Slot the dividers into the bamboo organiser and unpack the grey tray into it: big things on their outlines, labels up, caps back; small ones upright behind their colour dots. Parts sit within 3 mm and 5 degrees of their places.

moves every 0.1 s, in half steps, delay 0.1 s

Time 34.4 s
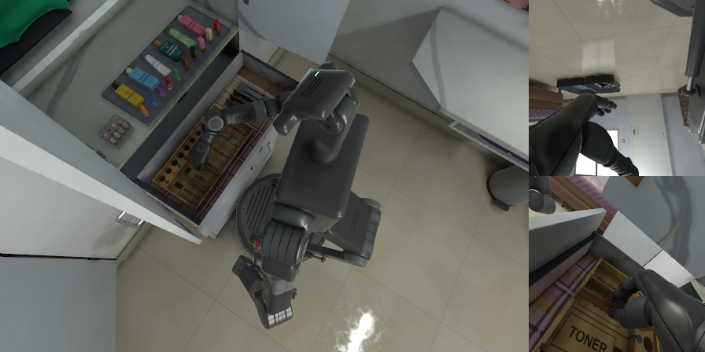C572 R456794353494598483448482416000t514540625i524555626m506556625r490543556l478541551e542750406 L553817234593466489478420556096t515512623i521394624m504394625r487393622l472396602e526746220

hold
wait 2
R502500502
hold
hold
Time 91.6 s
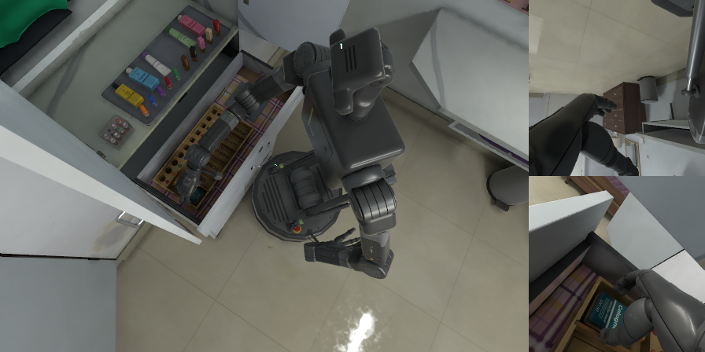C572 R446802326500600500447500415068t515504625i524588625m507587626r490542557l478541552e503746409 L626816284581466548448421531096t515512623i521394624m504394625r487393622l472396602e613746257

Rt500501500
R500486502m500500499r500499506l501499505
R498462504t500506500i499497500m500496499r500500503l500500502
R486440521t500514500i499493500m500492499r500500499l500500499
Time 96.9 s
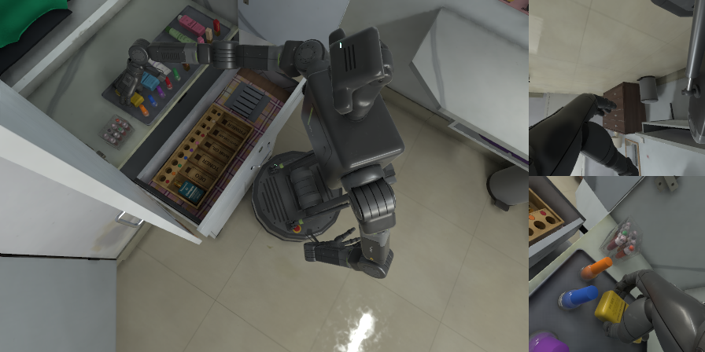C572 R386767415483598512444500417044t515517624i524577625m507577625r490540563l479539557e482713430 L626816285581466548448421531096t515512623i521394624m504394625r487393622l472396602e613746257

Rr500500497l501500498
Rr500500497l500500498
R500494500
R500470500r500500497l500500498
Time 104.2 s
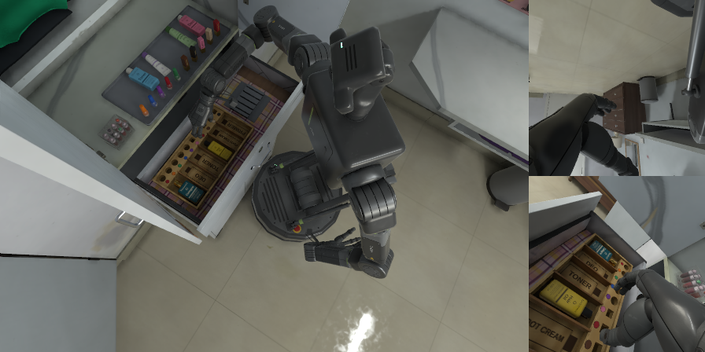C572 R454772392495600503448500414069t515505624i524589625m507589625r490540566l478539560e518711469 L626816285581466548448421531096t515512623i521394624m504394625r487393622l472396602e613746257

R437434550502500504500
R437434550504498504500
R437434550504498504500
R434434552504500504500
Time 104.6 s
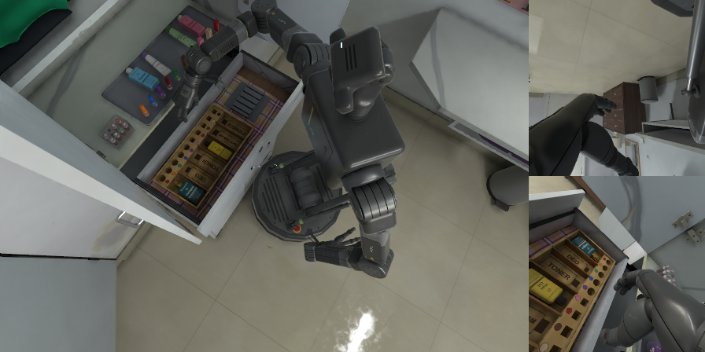C572 R440758403492600505449500414069t515505624i524589625m507589625r490540566l478539560e515705470 L626816285581466548448421531096t515512623i521394624m504394625r487393622l472396602e613746257

R432444555504500504500
R428454559504498504500
R426470561504498504500
R421480564503498506500
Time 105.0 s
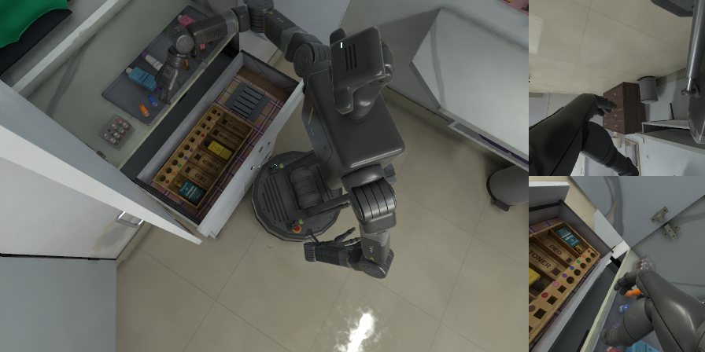C572 R425748416489599507450500413069t515505624i524589625m506589625r490540566l478539560e510705467 L626816285581466548448421531096t515512623i521394624m504394625r487393622l472396602e613746257

R419492564503498506500
R419498564505498507500
R421500564505500507500
R426500561505500507500
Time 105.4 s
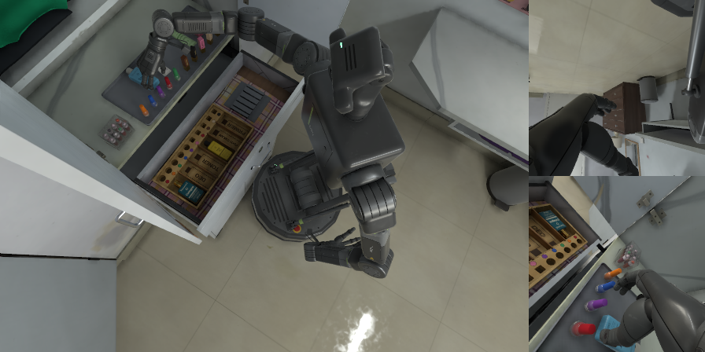C572 R408747429484598508451500413069t515505624i524589625m506589625r490540566l478539560e500708458 L626816285581466548448421531096t515512623i521394624m504394625r487393622l472396602e613746257

R441498548
R459498532504500502500
R478498516
R493500505502500502500
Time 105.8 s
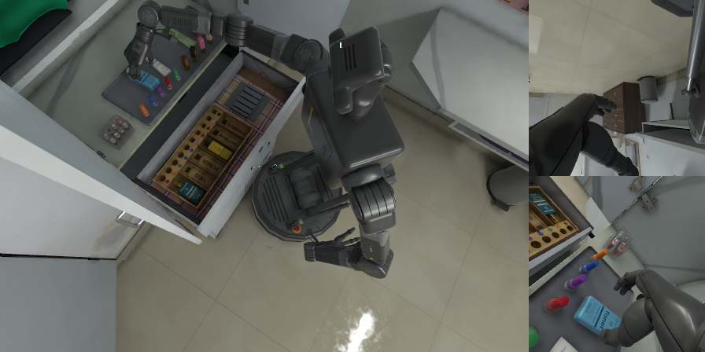C572 R398747437483598510451500413069t515505624i524589625m506589625r490540566l478539560e492706451 L626816285581466548448421531096t515512623i521394624m504394625r487393622l472396602e613746257

R500498500
hold
R500502498
R500524498
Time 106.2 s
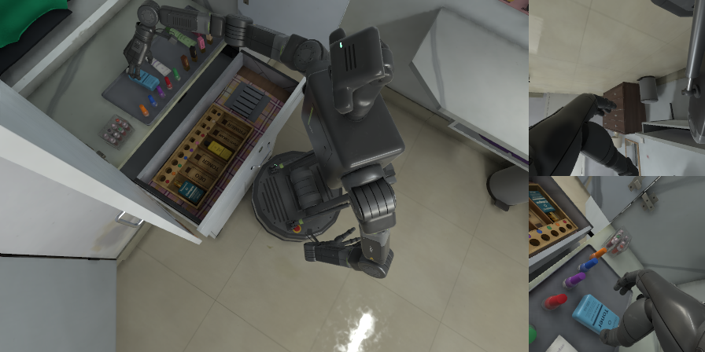C572 R398747437482598510451500413069t515505624i524589625m506589625r490540566l478539560e492706451 L626816285581466548448421531096t515512623i521394624m504394625r487393622l472396602e613746257

R500548496t500503500i500496500m500497500
R500564498t500504500i500497500m500498500
R500566498t501513500i500493501m500494500r500500498l501500498
R500558498t500501500i500499500m500499500r500500501l501500500
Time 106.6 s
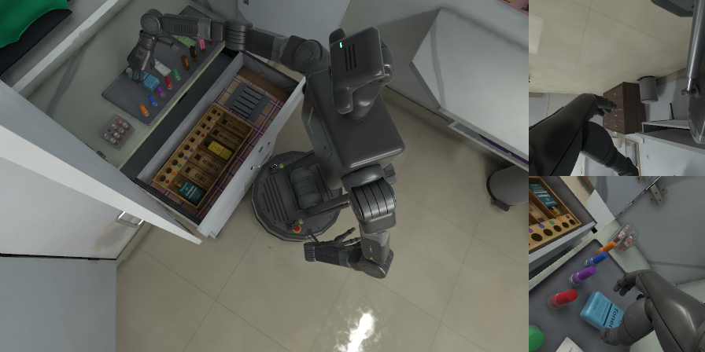C572 R398758437482598510451500413064t515508624i524586625m506587625r490540566l478539560e492709450 L626816285581466548448421531096t515512623i521394624m504394625r487393622l472396602e613746257

R500546498t500509500i500494500m500494500r500500499l500500499
R500526498t499496500i500501500m499500500r500500501l500500501
Ri500501500m500501500
Ri500502500m500502500
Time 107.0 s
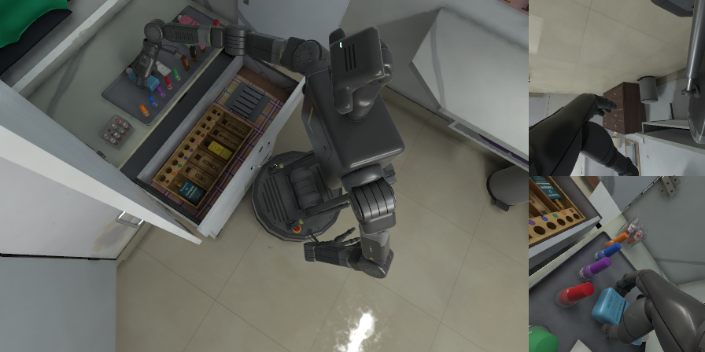C572 R398766437482598510451500413058t515511625i524584626m506584625r490540566l479539559e492713447 L626816285581466548448421531096t515512623i521394624m504394625r487393622l472396602e613746257

Rt500502500i500497500m500497500
Rt500504500i500495500m500495500
Rt500505500m500495500
Rt500504500i500501500m500495500
Rt501509499i499496499m500496499r500500499l500500499
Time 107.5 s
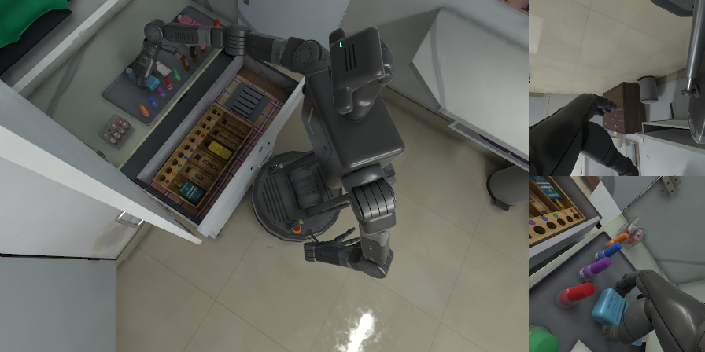C572 R398766437482598510451500413054t515512625i524581626m506581625r490540566l479539560e492713447 L626816285581466548448421531096t515512623i521394624m504394625r487393622l472396602e613746257

Rt502520497i499490499m500491498r500500497l501500497
Rt502529494i499486498m500487496
Rr500500497l501501497
Rt502529493i499484498m499484496r500500497l501500497
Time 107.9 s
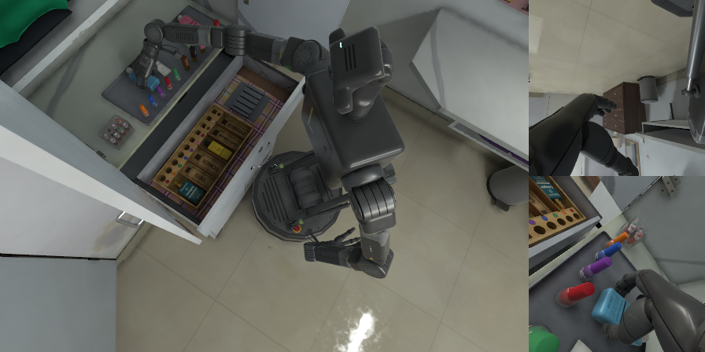C572 R398766437482598510451500413051t515514624i524580625m506580625r490540563l479539557e492713447 L626816285581466548448421531096t515512623i521394624m504394625r487393622l472396602e613746257

Rr500500497l500500498
Rr500500497l500500498
hold
Rr500501497l500501498
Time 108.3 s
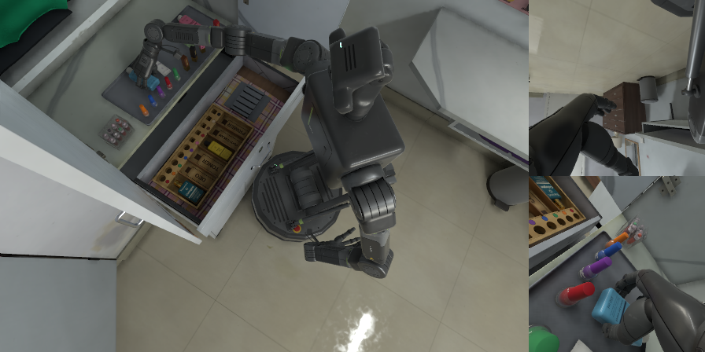C572 R398766437482598510451500413050t515514624i524579625m506579625r491540559l479539554e492713447 L626816285581466548448421531096t515512623i521394624m504394625r487393622l472396602e613746257

hold
R500496498
Rt501530493r499501499l500501499
hold
hold
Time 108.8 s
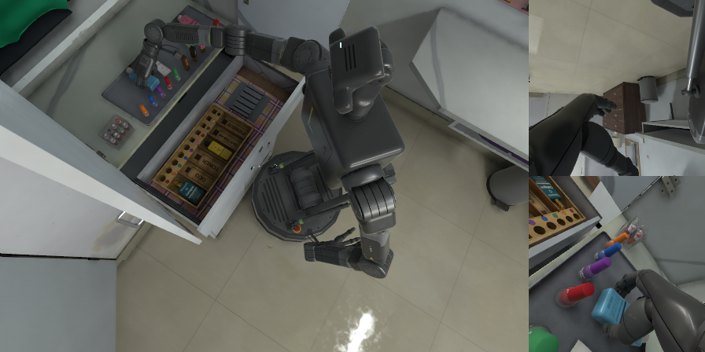C572 R398766437482598510451500413050t515514624i524579625m506579625r490541557l478541552e492713447 L626816285581466548448421531096t515512623i521394624m504394625r487393622l472396602e613746257

R500472498m500485496r500501499l500501499
R502444496
R507416493
R512402483
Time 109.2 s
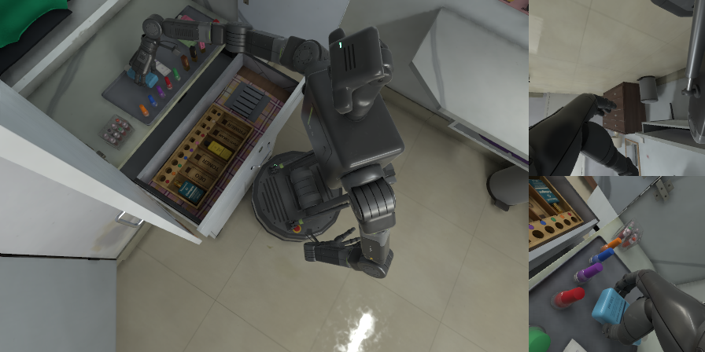C572 R399757436482598510451500413050t515514624i524579625m506580625r490542556l478542551e493710450 L626816285581466548448421531096t515512623i521394624m504394625r487393622l472396602e613746257

R521396472500500498500e515466534
R532404461498500498500
R546428446496502496500
R555448431496502496500
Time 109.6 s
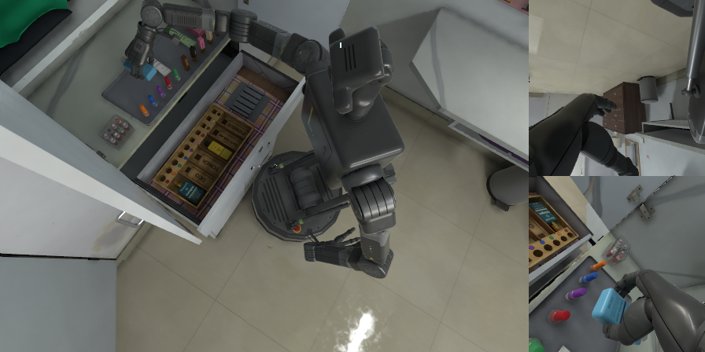C572 R406737429484598509451500413050t515514624i524579625m506580625r490542556l478542551e497705457 L626816285581466548448421531096t515512623i521394624m504394625r487393622l472396602e613746257

R562464422498500496500
R565470418496500496500
R567472418497502494500
R567474418497502494500
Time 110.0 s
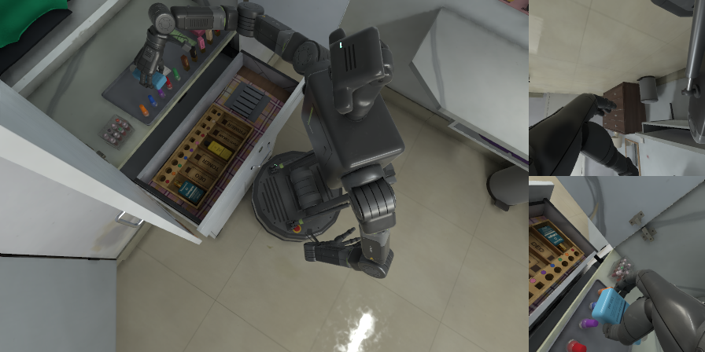C572 R420731412487599508450500413050t515514624i524579625m506580625r490542556l478542551e502703462 L626816285581466548448421531096t515512623i521394624m504394625r487393622l472396602e613746257

R567478418496500496500
R565484418496500496500
R562510424496502496500
R558538427496502496500
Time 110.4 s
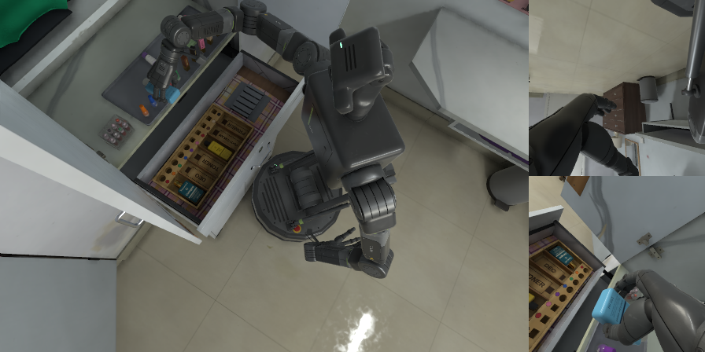C572 R433728398490599506449500414050t515514624i524579625m506580625r490542556l478542551e504703464 L626816285581466548448421531096t515512623i521394624m504394625r487393622l472396602e613746257

R553560435496500496500
R548572439498500496500
R546576444498500496500
R544576444498500496500
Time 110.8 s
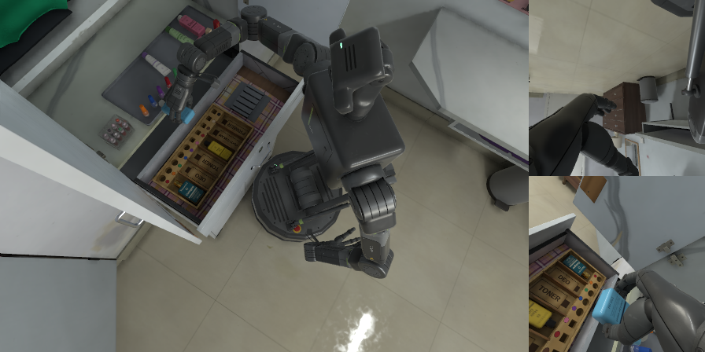C572 R444741384493600505449500414050t514514624i524579625m506580625r490542556l478542551e506708463 L626816285581466548448421531096t515512623i521394624m504394625r487393622l472396602e613746257

R544576444498502498500
R544576444498502498500
R546576444498500498500
R546578444498500498500
